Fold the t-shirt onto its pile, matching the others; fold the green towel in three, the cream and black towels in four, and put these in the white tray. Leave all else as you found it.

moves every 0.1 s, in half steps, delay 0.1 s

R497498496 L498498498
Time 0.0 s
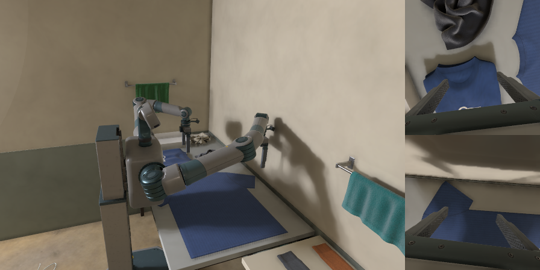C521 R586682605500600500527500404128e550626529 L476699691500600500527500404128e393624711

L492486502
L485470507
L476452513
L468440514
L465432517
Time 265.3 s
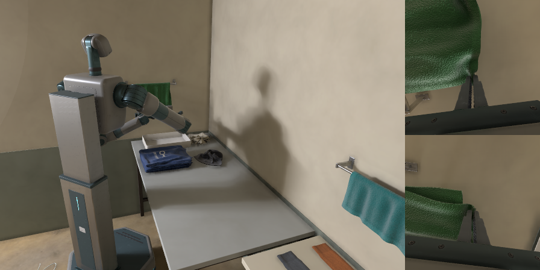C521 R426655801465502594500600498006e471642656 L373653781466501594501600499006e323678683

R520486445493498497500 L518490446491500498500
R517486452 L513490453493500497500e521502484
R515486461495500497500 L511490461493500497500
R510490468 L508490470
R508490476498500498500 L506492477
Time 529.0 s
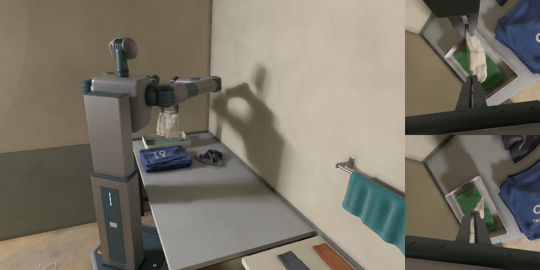C521 R454652760499596526469525408010e522580691 L425653769517596520474524407004e329586753

hold
hold
hold
B498499497
B495495489
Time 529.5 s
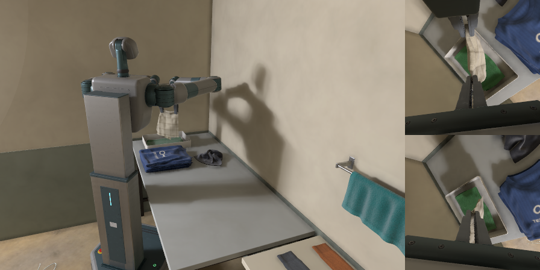C521 R454652760499596526469525408010e522580691 L425653769517596520474524407004e329586753

B490491478
R505496493500500502500 B486486468
L506494491 B481482459
R505496493 B477479451
B473476443
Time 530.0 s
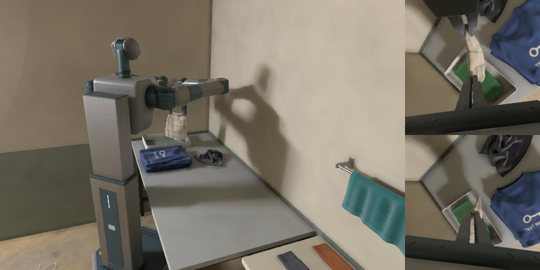C521 R478652739503597526457524413010e536580661 L451653751520596518462524411004e353586749

B470474436
B467472430
B465470426
B463469423
B462469421
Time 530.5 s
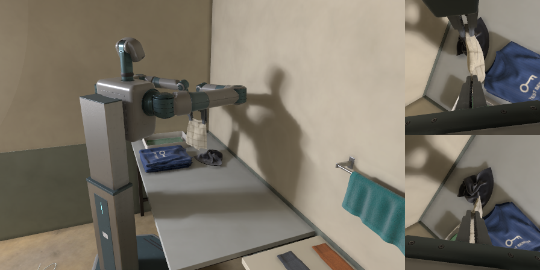C521 R517652687509597524435524428010e552580597 L494653707524596512439524424004e399586731

B462468421
B463468422
B465470425
B467472428
B469473433
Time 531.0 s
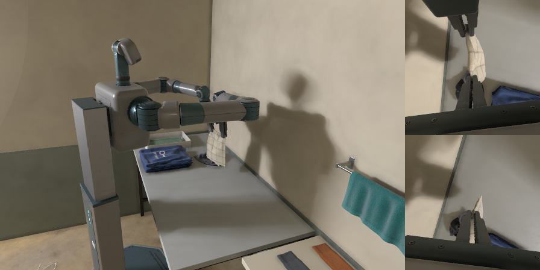C521 R540652628515597521419524447010e551580538 L523652652526596506421524443004e434586705

B472475440
B475479448
B479482455
B484485464
B489489474
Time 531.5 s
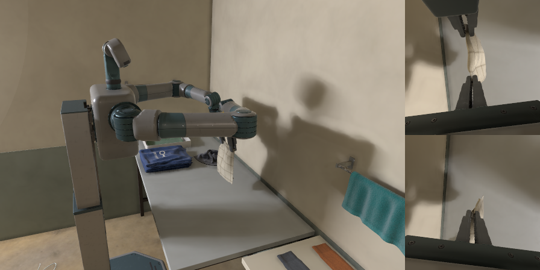C521 R546652579519596518410525465010e538580486 L535652607527596500411524460004e460586674

B493494485
B497498494
hold
hold
hold
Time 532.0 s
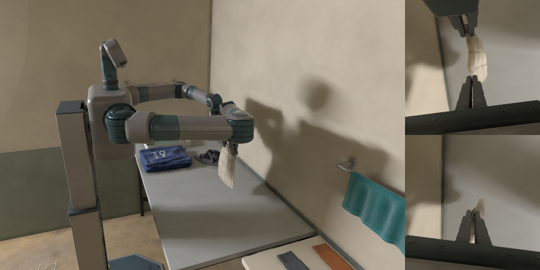C521 R547652571520597517408524469010e533581474 L537653599526596499410524464004e466586666

L497496494500500500500
hold
hold
hold
hold
